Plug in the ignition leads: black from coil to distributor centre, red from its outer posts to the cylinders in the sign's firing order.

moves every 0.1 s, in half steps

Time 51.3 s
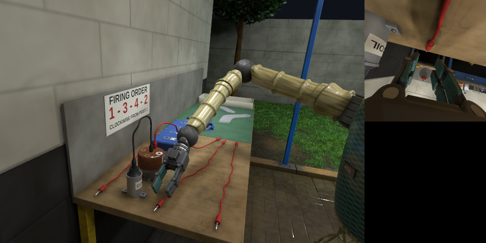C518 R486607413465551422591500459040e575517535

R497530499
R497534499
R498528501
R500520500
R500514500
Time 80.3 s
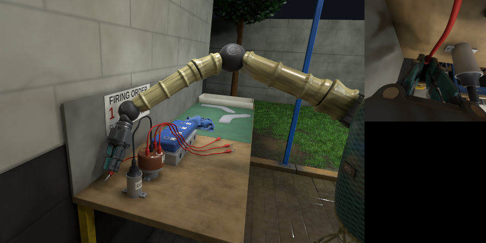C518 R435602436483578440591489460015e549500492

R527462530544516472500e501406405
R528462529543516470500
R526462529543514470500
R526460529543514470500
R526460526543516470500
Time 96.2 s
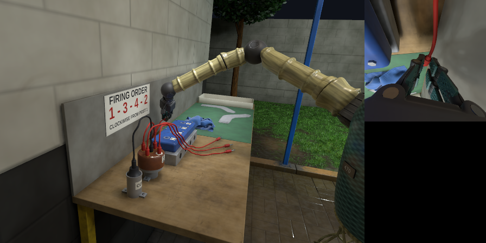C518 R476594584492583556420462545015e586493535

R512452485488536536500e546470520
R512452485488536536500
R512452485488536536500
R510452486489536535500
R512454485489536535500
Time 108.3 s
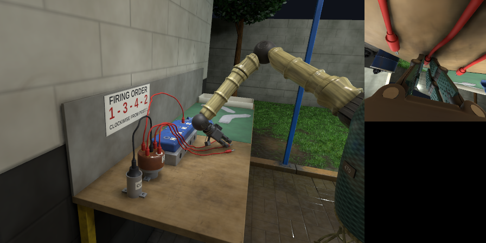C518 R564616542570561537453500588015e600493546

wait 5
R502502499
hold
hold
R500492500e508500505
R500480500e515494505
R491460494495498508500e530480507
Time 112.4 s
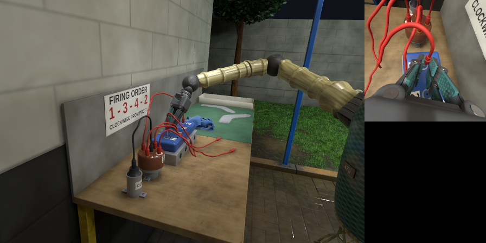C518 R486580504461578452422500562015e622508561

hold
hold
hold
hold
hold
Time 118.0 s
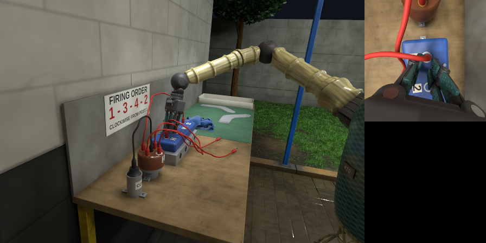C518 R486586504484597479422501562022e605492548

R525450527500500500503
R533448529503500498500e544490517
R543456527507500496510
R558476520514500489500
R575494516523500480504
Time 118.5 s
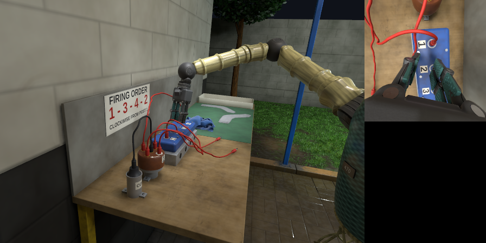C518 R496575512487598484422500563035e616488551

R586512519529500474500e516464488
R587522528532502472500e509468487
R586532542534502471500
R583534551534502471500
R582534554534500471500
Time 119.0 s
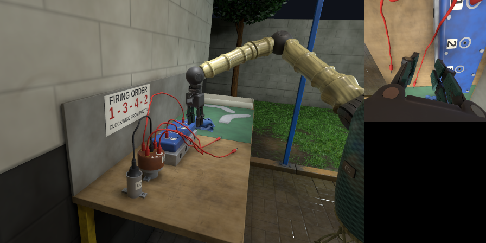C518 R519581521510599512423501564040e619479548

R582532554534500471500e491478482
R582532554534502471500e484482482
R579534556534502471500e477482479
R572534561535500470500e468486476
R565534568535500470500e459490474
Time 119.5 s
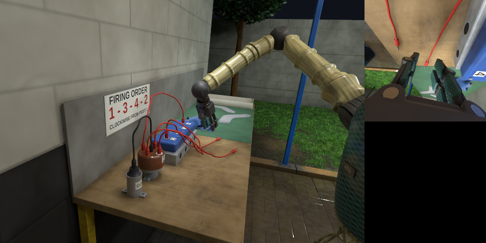C518 R540590536534585540424501565040e616475544

R552534574534502471500e450498475
R543536582534502471500e439508475
R537538583532500472500e434516476
R535538580531500475500e434522476
R528540565526500478500e437530479
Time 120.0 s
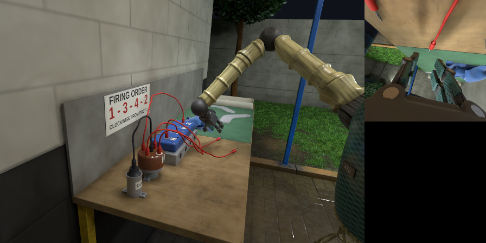C518 R552600557553560560425501566040e602477538

R520538546521500484500e449532488
R510532527
R506524510505500497500
R503512501
hold
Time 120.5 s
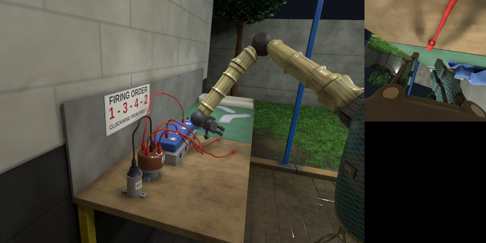C518 R555607564558549565425500566040e594483536

R499500498
hold
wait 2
R500508500498498501493
R502518499497498502488
R502528499e498518508
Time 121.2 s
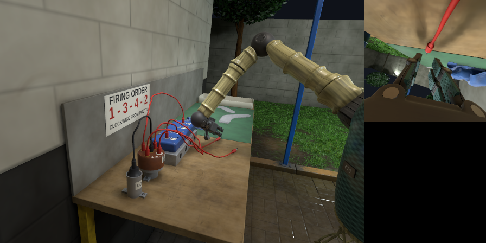C518 R554610564557551565424500565028e594484536

R502532499498500501500
R503528501
R500520500
R499512498
R501506497
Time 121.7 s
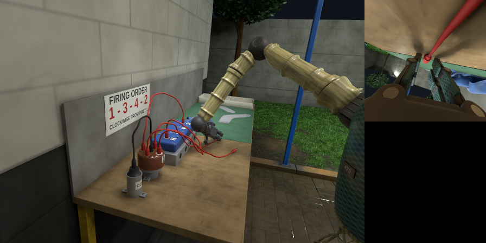C518 R554616564556551565424501566028e591488537

R502502499
hold
R500498500501500502472
R499498498
R499498498500500500500
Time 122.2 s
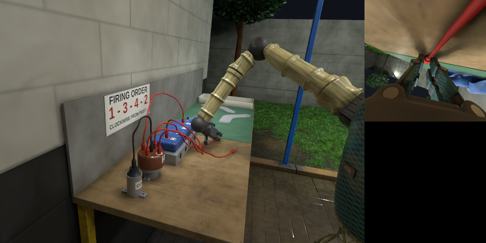C518 R555617564556551565424500566016e591488537

hold
hold
R502500499
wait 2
R502490499
R499480498498500501500e515490505
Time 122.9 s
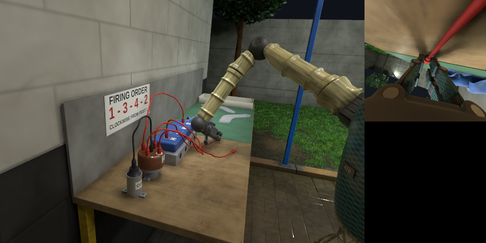C518 R555616564556552565424500565015e591488537

R494464494497502507500e529478508
R488450489495506510500e540470510
R478442481490510521500e555464515
R469442475485512529500e569466522
R466442469483514532500e574472526
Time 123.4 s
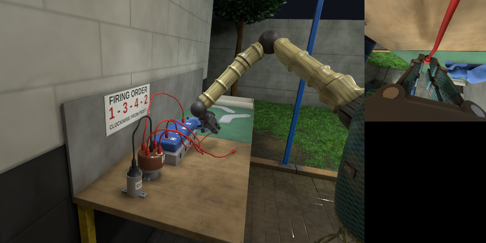C518 R549602560550567555430493571015e604480541

R464442471481514534500e574478526
R462440470482514535500e574484526
R463440469482514535500e574490526
R463442469482514535500e571496526
R462442470482516535500e569502527
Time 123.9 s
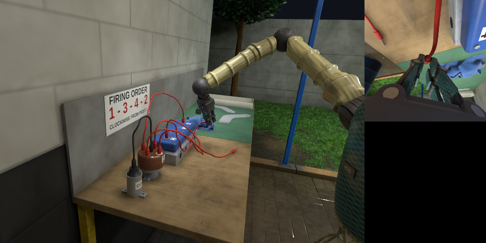C518 R539586552531588537444485581015e623476547

R462442470482514535500
R459444469482514535500
R457456466481514536500
R451468460481514536500
R446484456482514535500e523528521
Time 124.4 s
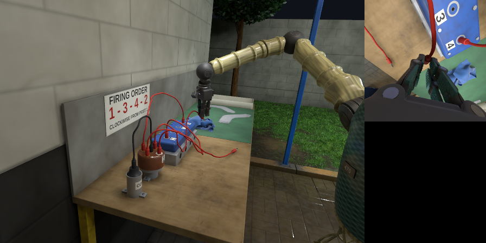C518 R529575544507598520459484590015e637479553

R439496453482514535500
R438502452481514536500
R438500452481514536500
R439500449481514536500
R440502451481514536500e503530515
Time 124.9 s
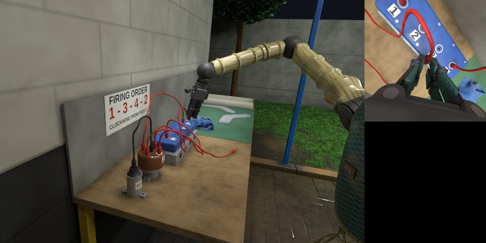C518 R511574530474596504477490597015e638484556

R437502450482514538500e500530514
R438504452482514535500e495524510
R447510458485510529500e486516504
R455516467489508524500
R469520482493504514500
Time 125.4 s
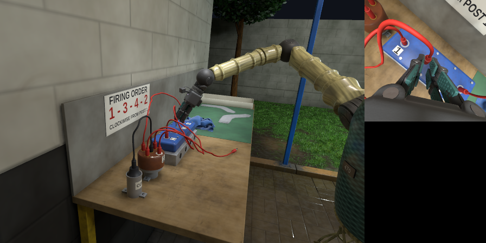C518 R496576520450586496489499599015e635489558

R483520492
R493514497
R497506499
hold
hold
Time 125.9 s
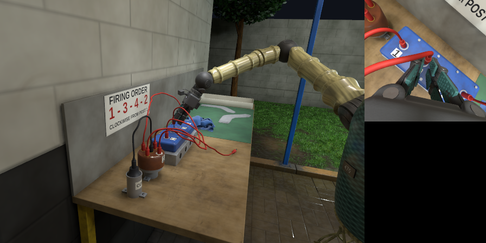C518 R495578520449586495489500599015e633490557

hold
hold
hold
hold
R501502497500500504500
R499508498500500507500
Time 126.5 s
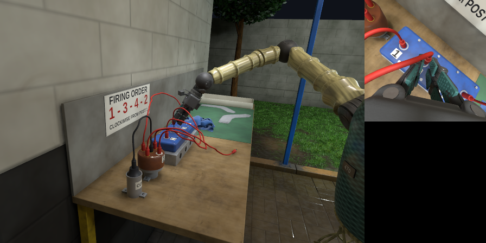C518 R495579520447585495489499599015e633490558

R500512500498500511500
R500516500496500512500
R500516500497500509500
R500514500
R499512498501500502500
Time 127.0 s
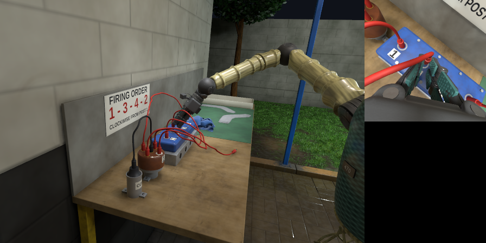C518 R494583521442581493489501599015e635493560

R501510497
R502508499
R502506499
hold
hold
hold
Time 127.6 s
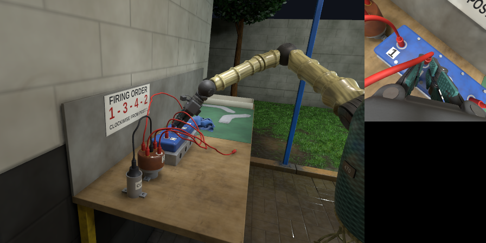C518 R495585520441581493489500599015e634494560

R499498498500500493500
R499500498502500484500
R500500500504500476500e465480482
R500502500505500471500
R500502500504500466500
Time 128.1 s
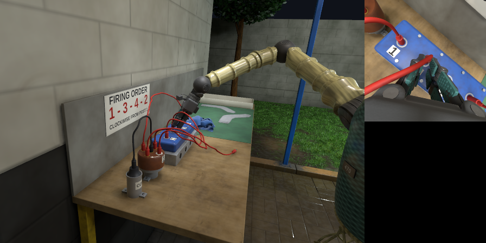C518 R494585520454589494489500599015e628490556

R500506500505502463500
R500510500506502468500
R503516501504500473500
R503524501503500482500
R503534501e478510495
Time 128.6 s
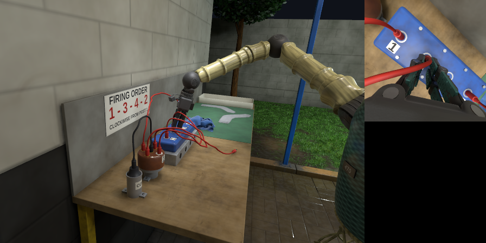C518 R494586520475597497489500599015e616484549

R504542502
R504552502
R500554500
R500544500
R503540501
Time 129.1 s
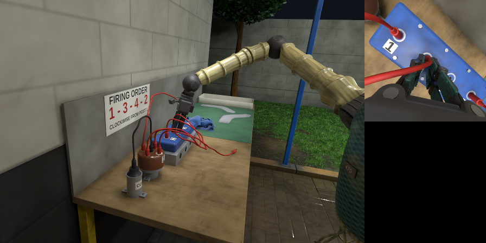C518 R494589520474597497490500599015e615486550

R502540499
R502532499
R502522499
R503514501
R503506501
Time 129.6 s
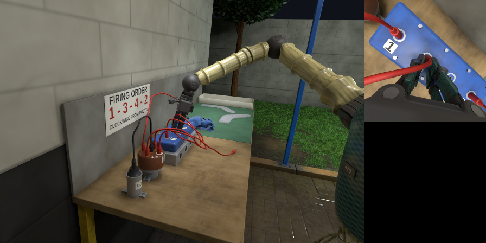C518 R494589520475597497489500599015e615485549

R502500499
R502494499501500497510
R502494499502500499507
hold
hold
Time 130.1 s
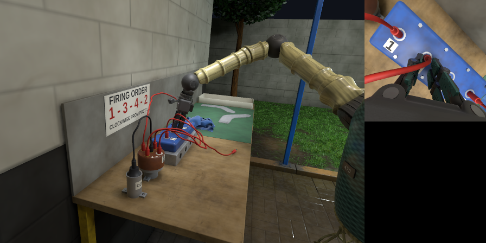C518 R494588520477597498489500599022e615485549

R499498498
R504490500e510506508
R514478500e521502510
R530460502
R539446501499498498503
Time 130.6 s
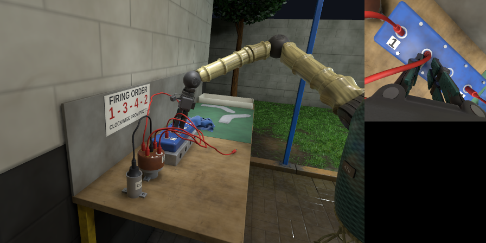C518 R497583521477597498489500599022e619484550

R547448503501498494500
R553460504505494490509
R559484503510490482500e521486499
R565510501515486471506e500486493
R568526502519482466500
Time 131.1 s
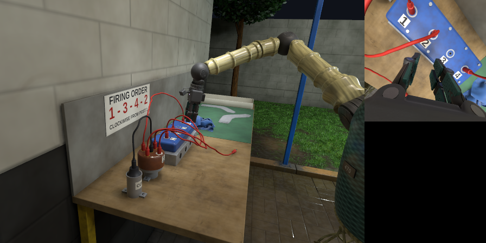C518 R512576522489599503482495598038e628480551

R570530502519480464500
R573530503518480462500
R570530502518480462500e470480476
R572532501519478464500e465482475
R572532504519480464503e463480472
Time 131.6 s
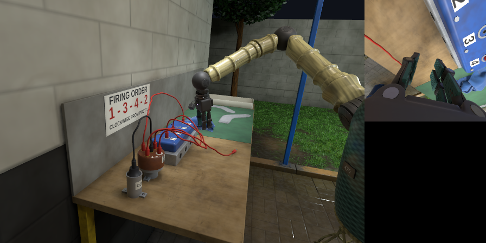C518 R531585523518596521461488591038e622474546

R573530503518480462503e459480469
R572530501520480461500e453484468
R572530501521480463500e451486468
R570530502519480464500e448490467
R572530504519478464500e446492464
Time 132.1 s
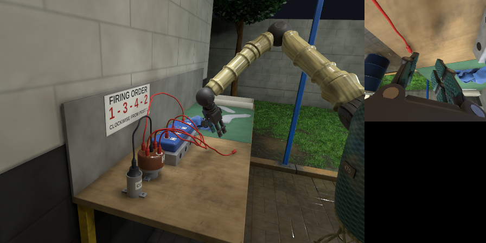C518 R548592524540582540443489581041e610470538

R570530502519480464500e440496462
R568528502519480464500e438502463
R565528501518480465500e437508465
R556532502515484471500e442516469
R542534502512488478500e446522475
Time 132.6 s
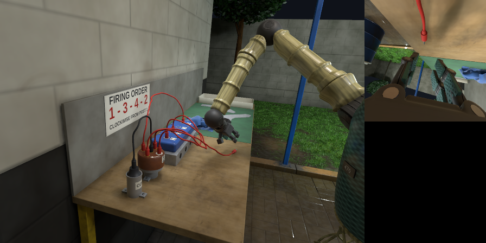C518 R567601525554557562425498567041e595471529

R524532501506494487500e460524485
R509524499503498493500e475518495
R503514498
hold
hold
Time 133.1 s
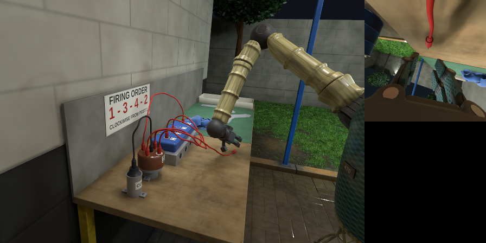C518 R571607525556551566423501564041e589476527

hold
R500510493499492503492
R501520487499482503487
R502530484498480501500
R500534486498482501500e473520491
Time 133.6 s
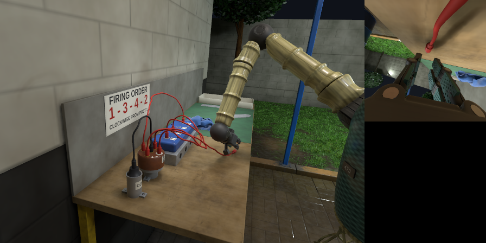C518 R571610523550552570418500558028e585477525

R499532491e479522497
R501524497e486518500
R502516499500500500500e491514501
R500508500e496508500
Re498504501
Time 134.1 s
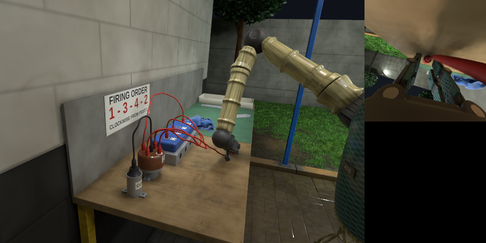C518 R571617522545552573415500553028e581481524

hold
R502500499500500500472
hold
hold
hold
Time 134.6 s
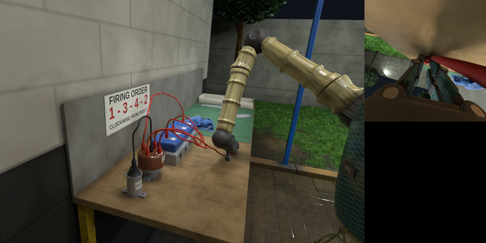C518 R571617522545552573415500553016e581481524

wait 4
R500500500
hold
hold
R500490500
R497480499499500503500
R493462500498504508500e535472511
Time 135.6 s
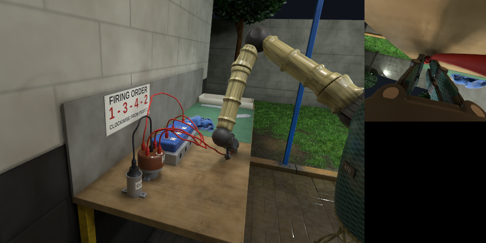C518 R570614522545553572415499553015e583479524

R487448501497510514500e555462519
R475442506494518523500e574458531
R465442508490522533500e588460536
R459442507488526536500e594468539
R458442508489528538500e594476539
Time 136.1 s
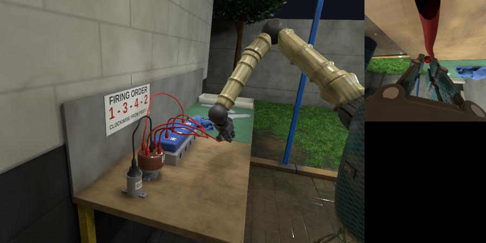C518 R562599524541570559429483569015e603469533

R458442508489528538500e590482537
R458442508489526538500e588488536
R456440509489526538500e587494535
R458442508489528538500e581500534
R456442509490528540500e576504530
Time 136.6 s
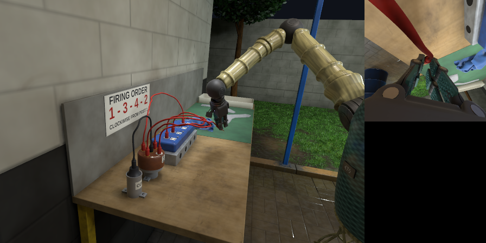C518 R550583526525587541458471586015e626467542

R455444508490526540500e571508528
R449454509487526539500e558516527
R443468511487526539500e542522525
R435486513489528538500e527528523
R428496518490528540500e517530522
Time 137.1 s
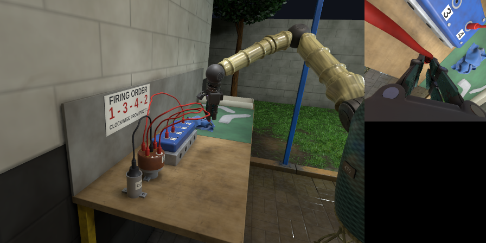C518 R537574529503596529489472595015e640471549

R425500517488526541500e511530521
R425498517488526541500e509530521
R427500516488526541500e505530518
R427502516490526540500e502528518
R427500516490526540500e498528516
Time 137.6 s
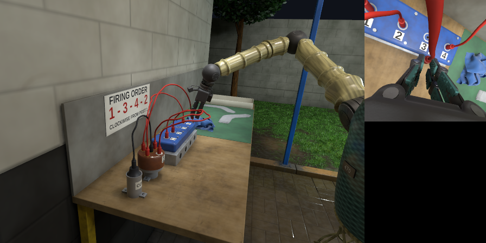C518 R517574534475594521521484596015e640478554

R429500515490526540500e494526513
R438508514490522533500
R448516512493516526500
R467520507497508514500
R482518502500502507500
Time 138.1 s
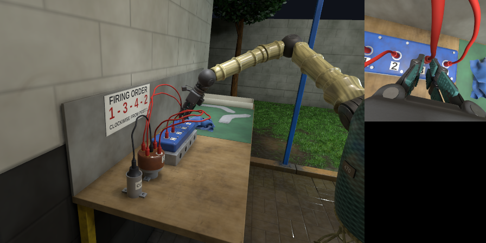C518 R502576538456587520540499592015e637483555

R493512500
R497506499
hold
hold
hold
